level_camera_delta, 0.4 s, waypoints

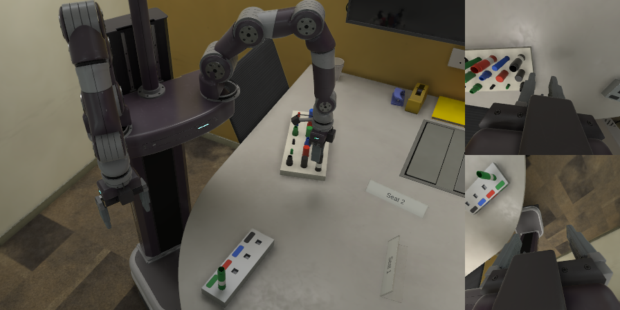R -282 866 776, 0 100 0, -84 0 -54, 94. L 277 1031 1186, -1 100 0, -43 -1 -90, 30. Base. Camera 1184, -1 65 76, 100 1 0

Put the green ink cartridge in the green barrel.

R500500500500500500500 L545505646501482499500 B500500500
